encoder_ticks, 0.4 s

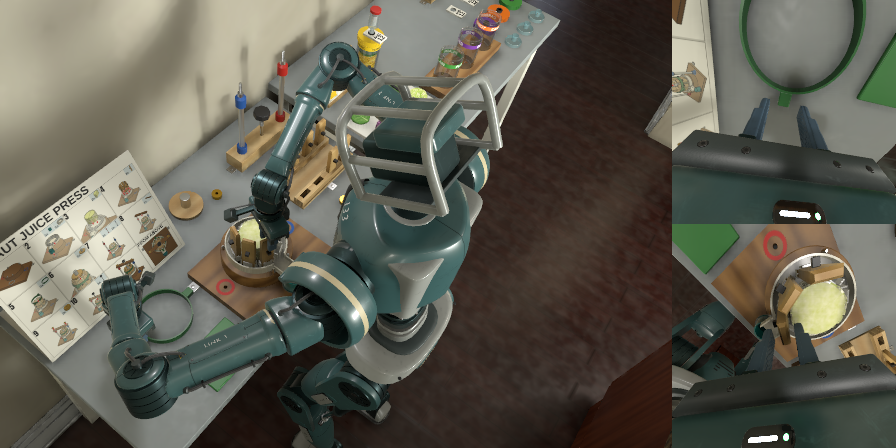R joints 106 0 -111 109 -80 67 36, 310 55 181, 1 -2 -100, 92 -38 1, 28. L joints 80 66 -109 95 -98 62 -59, 427 384 49, 1 0 -100, -100 0 -1, 39. Torso joints 456. Base. Camera -175 659 1395, 26 -50 -82, -80 -59 11
3257,2053,784,3283,1133,2807,2454,28,2955,2802,808,3131,934,2749,1382,39,456,0,0,2048

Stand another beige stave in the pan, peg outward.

3294,2186,811,3330,1170,2854,2321,34,2955,2801,808,3131,934,2749,1383,39,456,0,0,2048
